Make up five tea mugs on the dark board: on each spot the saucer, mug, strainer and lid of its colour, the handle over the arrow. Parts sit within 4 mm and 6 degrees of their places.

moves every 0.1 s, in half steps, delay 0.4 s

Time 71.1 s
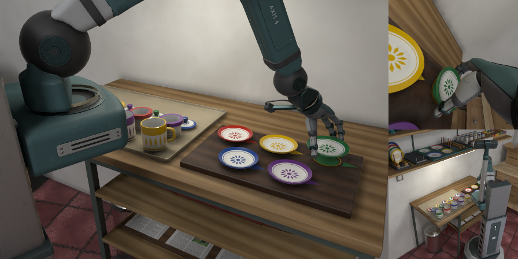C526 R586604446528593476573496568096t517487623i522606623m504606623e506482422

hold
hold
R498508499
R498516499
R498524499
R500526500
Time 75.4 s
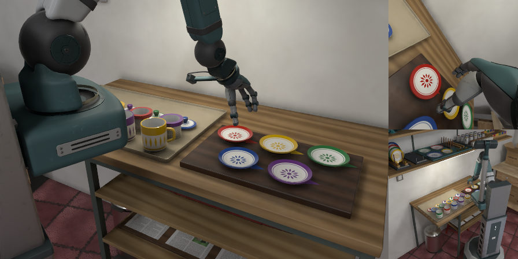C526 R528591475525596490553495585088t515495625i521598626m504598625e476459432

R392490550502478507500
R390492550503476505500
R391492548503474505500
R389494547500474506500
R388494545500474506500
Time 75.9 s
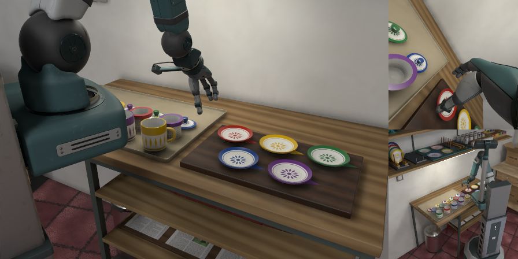C526 R501588487522598496536496593088t515495625i521598626m504598625e463454436

R386492542500476506500
R387494540500476506500
R387494540500476506500
R383496539500474506500
R382496537500476506500
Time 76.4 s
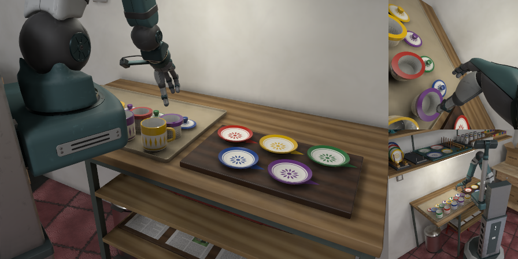C526 R473586498518598501514496599088t515495625i521598626m504598625e451453438

R383498533500476506500
R383498533498476506500
R382500530498478506500
R382500530498478506500
R382500528498480506500
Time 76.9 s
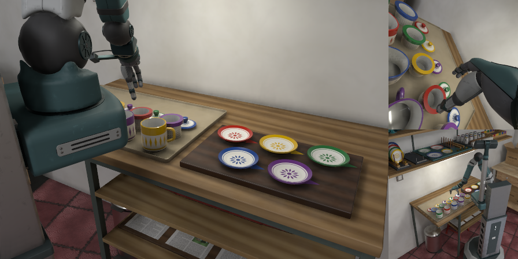C526 R444585508512599504492497600088t515495625i521598626m504598625e440453441

R380500528498480506500
R380502528498482506500
R382504528498482506500
R383504526498484506500
R383506525496486505500
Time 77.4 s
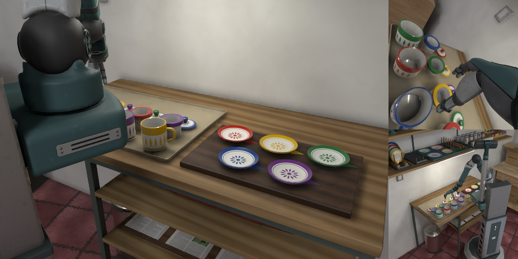C526 R415585515507600504473498596088t515495625i521598626m504598625e429456444

R383508525496486505500
R388510524496488505500
R404512520498492506500
R426510517499494504500
R453508510499496502500
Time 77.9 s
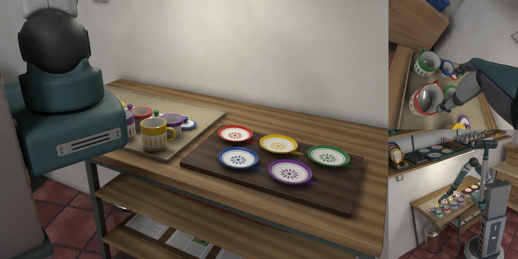C526 R386586522503600502459500591088t515495625i521598626m504598625e417462450

R475504505
R490502499
R496500499
R498500499500500500500
hold
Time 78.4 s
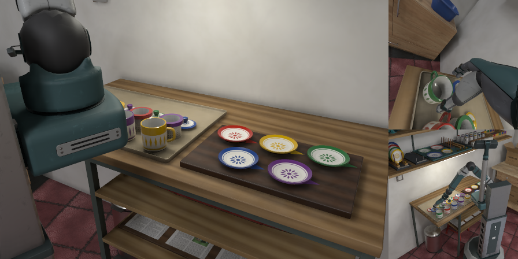C526 R366588526500600500453500588088t515495625i521598626m504598625e409468453

hold
hold
R500512500
R500526500
R500540500
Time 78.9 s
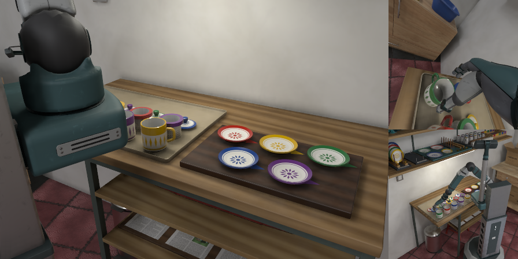C526 R365589526500600500453500588088t515495625i521598626m504598625e409468453

R500546500
R500538500
R500522500
R501510498
hold
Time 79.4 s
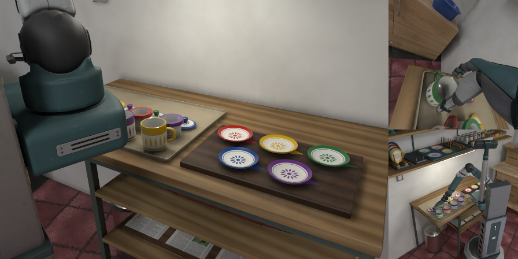C526 R365596526500600499453501588088t515495625i521598626m504598625e407472457

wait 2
Rt500504500i500496500m500494501
hold
Ri500496500m500495500
Rt500503500i500496500m500496500
Rt500503500i500496500m500496500
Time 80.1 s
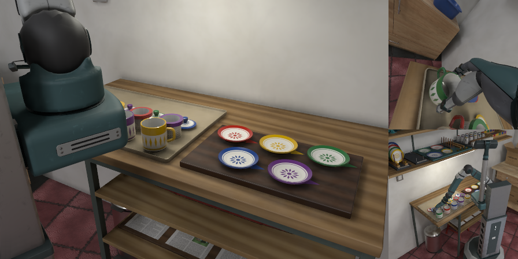C526 R365599526500600500453500588088t515495625i521598626m504598625e406474458

Ri500496500m500495500
Rt500503500i500496500m500495500
Ri500496500m500499500
Rt500503500i500496500m500501500
Rt500498500i500496500
Rt500505500m500497499
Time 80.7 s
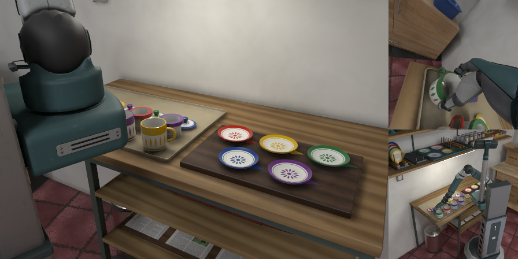C526 R365599526500600500453500588073t515502625i521590626m504589626e406474458

Rt501514500i500492500m500494499
Rt501523499i500488500m500491499
Rt501521499
Rt501521499i499486499m500491499
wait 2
R502484501i500487499
R502468501
R503442499
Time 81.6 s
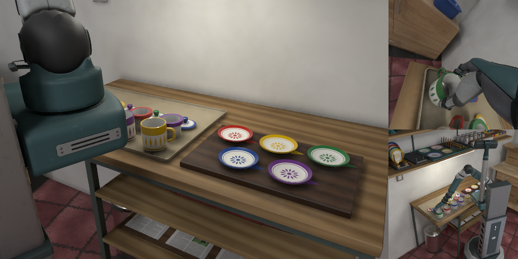C526 R365599526500600500453500588067t516505625i521586626m504587625e406474458

R508422496
R527410494500504500500
R550410488500508500500
R574422483500512500500
R591438478500514500500t500522498
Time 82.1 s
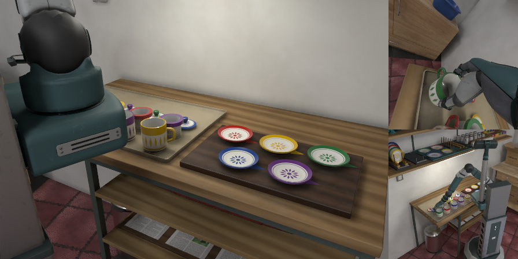C526 R366591526500600500453500588067t516505625i521586625m504586625e409468453

R601456477500518500500
R606466476498520499500
R610476478498520499500
R614482477500522500500
R617486475500524500500
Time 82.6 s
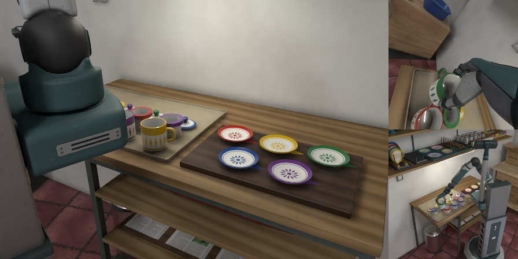C526 R382571522500600500461499592066t516505625i522585625m504586625e422454439

R617488475498524499500
R617492475499526497500
R617494475501526498500
R617496474501528498500
R617498474498528499500
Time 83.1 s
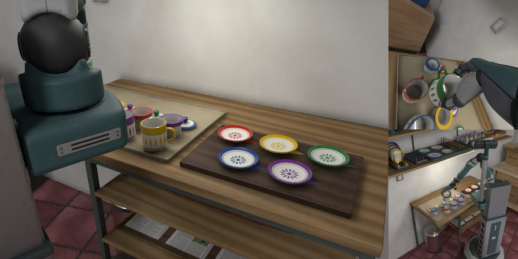C526 R410566516499600500481500598066t515505624i522585625m504587625e433448429

R618500472498530499500
R618500470501530498500
R619502468501530498500
R618504465499530497500
R618504465498530499500
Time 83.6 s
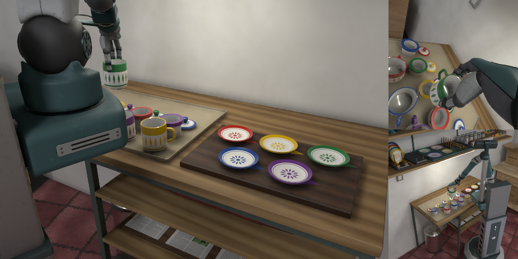C526 R439565509499600500505500600066t515505624i522584625m504587625e440445422

R616504463501532498500
R616506458501532498500
R614508456499530497500
R614508456498530499500
R614508456501530498500
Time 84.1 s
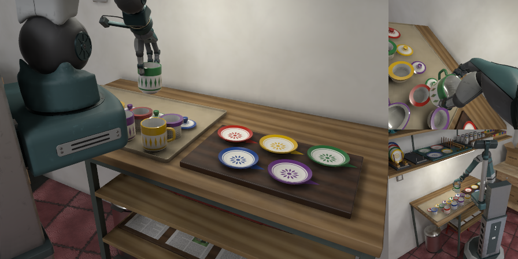C526 R467566501499600500532500595066t515505624i522584625m504587625e445445419

R615510452501530498500
R614510450501530498500
R610510448498530499500
R609512446498528499500
R609514446499526497500
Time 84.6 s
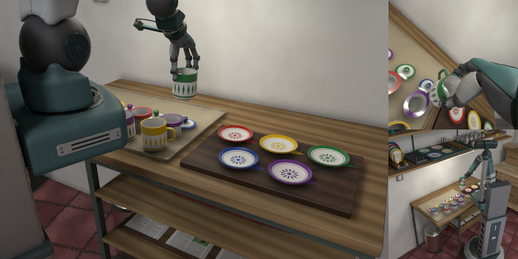C526 R495568491500600500557500582066t515505624i522584625m504587625e453446420

R610514444501526498500
R608516443501526498500t499521499i498489499m501490499
R608518443501524498500
R608518443498522499500
R605520445498522499500
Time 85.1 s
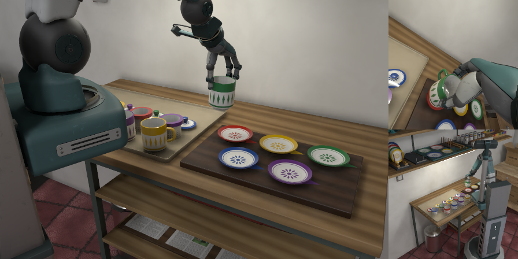C526 R522571478499600500575500566066t515505624i522584625m504587625e464449421

R605522445501522498500
R604522442501520498500
R604524442501518498500
R601526445501518498500
R600530447500516500500
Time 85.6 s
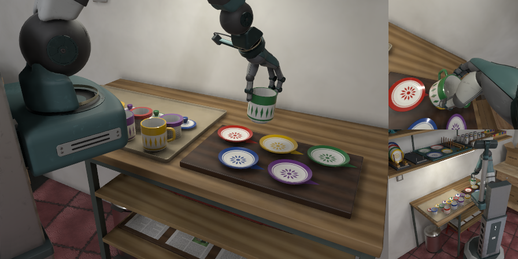C526 R552577464499600500589501546066t514505624i521584625m504587625e479456421

R596532448498514499500t502521499
R583530455501512498500
R563526465501510498500
R538518478
R519508487
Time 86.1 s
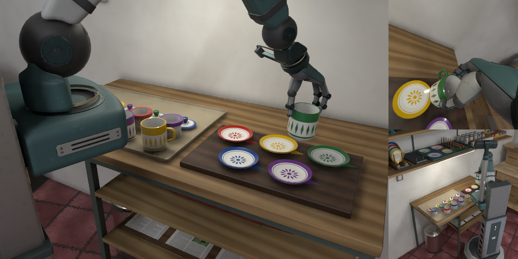C526 R575583452499600500594501533066t514505625i521584625m504587625e495467419

R508502494
R505500497501500498500
hold
hold
R498500499
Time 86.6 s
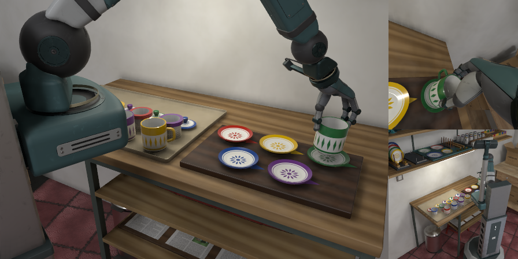C526 R587588446500600500596500528066t515505625i521584625m504587625e501472417

hold
hold
hold
R502504501
R501510503
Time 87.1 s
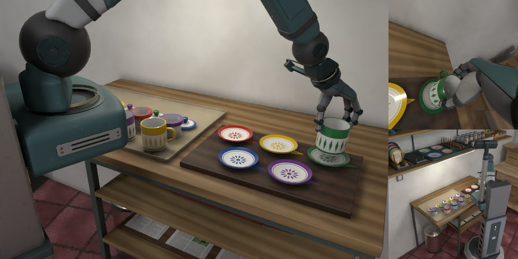C526 R587588446500600500596500528066t515505625i521584625m504587625e501473417

R501518503
R501520503
R500516500
R500508500
hold
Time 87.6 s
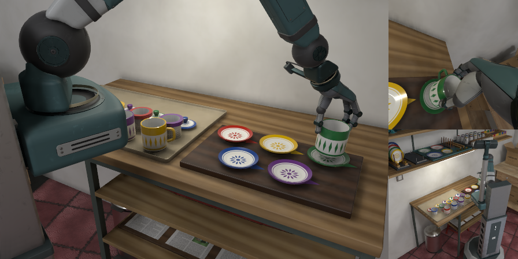C526 R587591446500600500596500528066t515505625i521584625m504587625e502474418

hold
R500500500t500516500i499492500m501493499
Rt500505500i500497500m500498500
Rt500499500i500501500m500501500
Rt500497500i500503500m500503500
Rt500495500i500505500m500505500
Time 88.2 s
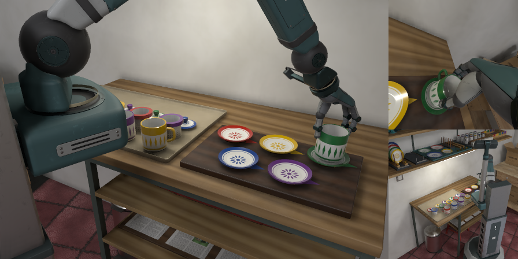C526 R587593446500600500596500528066t515505625i521584625m504587625e503476418

Rt500484498i500520499m500517500
Rt500477494i500529493m500523496
Rt500474490i500531487m500533486
Rt501474484i500523484m500528483
Rt499483488i500515488
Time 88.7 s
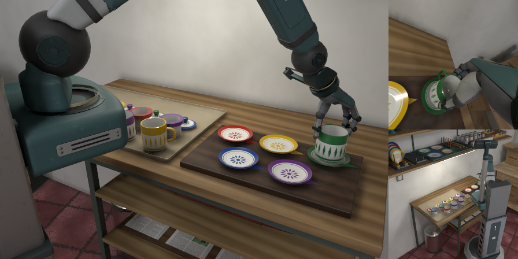C526 R587593446500600500596500528075t515500625i521589625m504591625e503476418

Ri500510491
Rt500497496
Rt500499498
hold
R500498500t500500499
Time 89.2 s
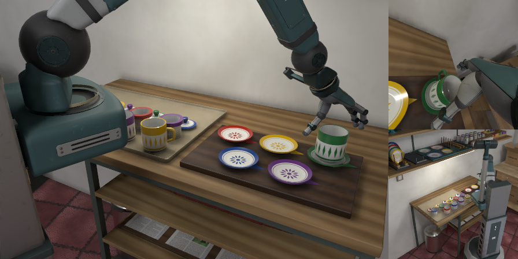C526 R587593446500600500596500528096t515465609i521627610m504629609e503476418

R500488500
R498474499
R496458499498500506500
R496450499498502512500
R496456499495504522500
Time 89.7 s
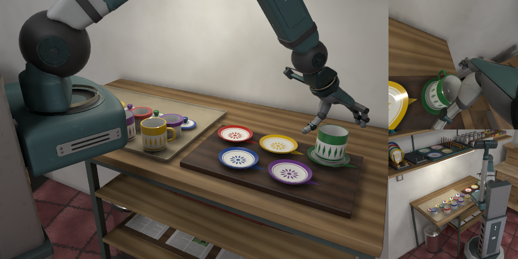C526 R588592446500600500596500528096t515464606i521630607m504630608e503475418

R494472498495504530500
R492482498493506536500
R492484498493506536500
R492484498491506535500
R492486498491506535500
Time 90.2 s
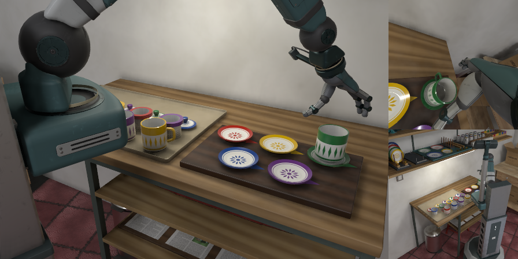C526 R586582446486599497596514526096t515464606i521630607m504630608e500471417

R494486498492506533500
R494488498492504531500
R494490498494504527500
R496492499493504521500
R498496499496502513500
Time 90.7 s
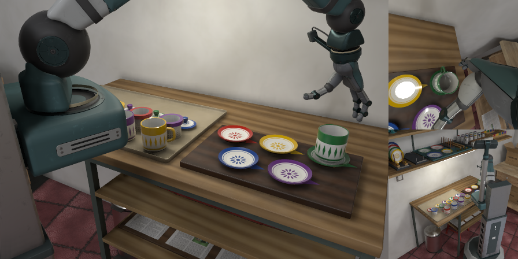C526 R583578445456589492587545518096t515464606i521630607m504630608e505478418

R498498499498500508500
hold
hold
hold
Rt503504506i504501500m501497504
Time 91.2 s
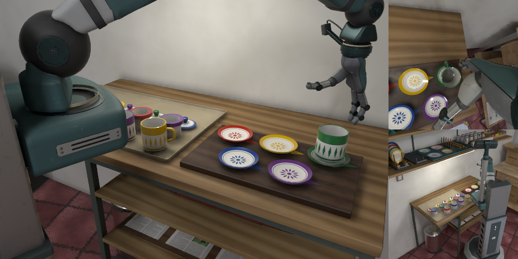C526 R581576445441580490579560514096t515464606i521630607m504630608e510486420

Rt504512510
Rm501497504
Rt501512508i501502500m500497504
Rt499520509i501502499m500497504
Rt498520509i501502499
Rt497521508i501503498m500500502
Rt499522505m500502500
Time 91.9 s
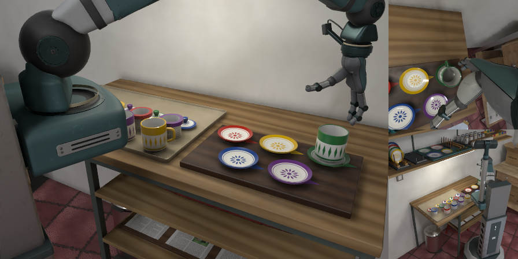C526 R581576445441580490579560514096t519474615i525631607m505627612e510486420

Rt495522503i500503498m500503500
Rt496521502i500503498m500503500
Rt497515501i500503498m500503500
Rt499508500i500503498m500503499
R500502500m500504499
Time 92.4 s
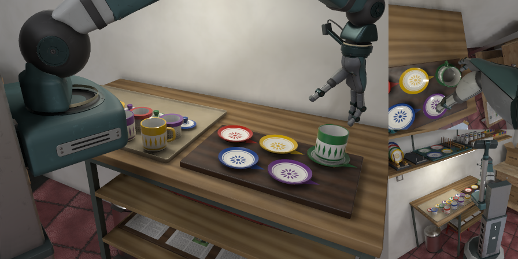C526 R581576445441580490579560514096t516503627i526636605m505627616e510486420

R500512500
R500526500t499497500i500501498m500503499
R500548500t499496500i500502498m500503499
R500566500i500502497m500503499
R496568499i500503496m500503499
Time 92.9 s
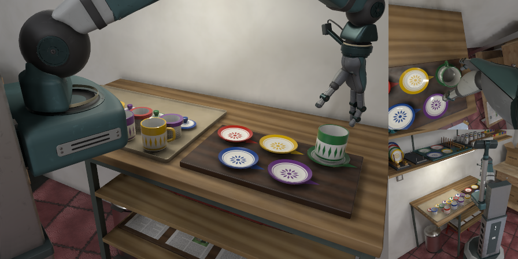C526 R581576445441580490579560514096t512520628i526640602m505632615e510486420

R494560498m500503499
R496538499i501503496m500503499
R498520499i501503496m500503499
R498508499m500503498
Rm500503498
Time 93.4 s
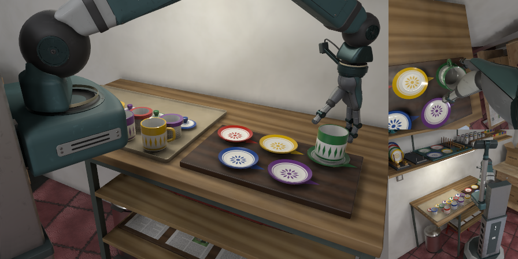C526 R581591445441580489579560514096t511517628i526640602m505637613e513493421

R500500500m500503498
Rm500502499
Rm500502499
Rm500502499
Rt505496500i499499502m500493506
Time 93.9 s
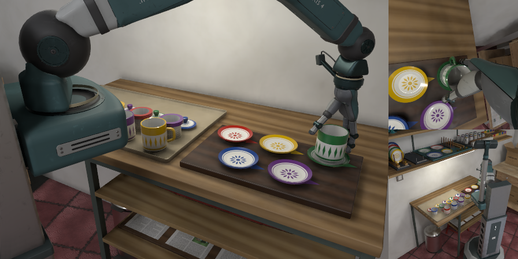C526 R580594445441580490579560514096t511517628i526640602m505642611e513494421

Rt504497500i498492508m500491507
Rt500496500m500490507
Rt498513500m500491506
Rt500522499i499492506m500493504
Rt502522498i499491506m499492504
Rt503521497m499492504
Rt503521496m499492504
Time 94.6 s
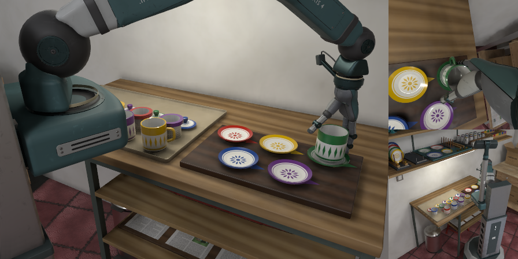C526 R580594445441580490579560514096t513515628i524632609m505634617e513494421

Rt504521496i499500500m499491504
Rt502521495i499501499
Rt499521495i499500500m500492504
Rt497519495m502491504
Ri500498501
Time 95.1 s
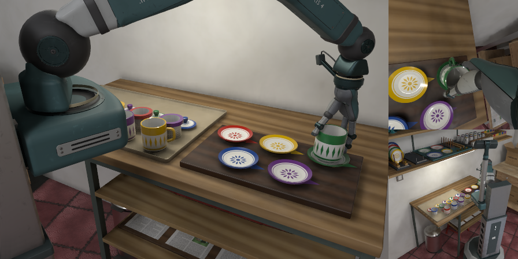C526 R580594445441580490579560514084t516529628i523626613m503630620e513494421

hold
R500502500499506502500
R499502502499512502500
R499502502500520500500
R501500504500526500500
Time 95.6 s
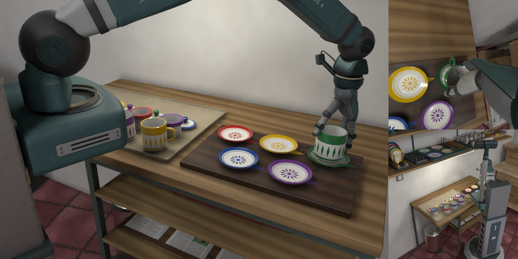C526 R580594445441580490579560514084t513530627i523627613m504630619e513494421

R501500504499534502500
R503500505499538502500
R501500504500540500500
R501500504500540500500
R503500505499538502500
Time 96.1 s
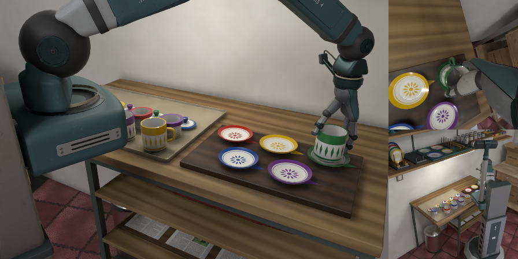C526 R581594446440580503580560496084t513530627i524627613m504630619e513493421

R505500506499538502500
R503500505500538500500
R503500503500540500500
R503500503500540500500
R505500504500538500500
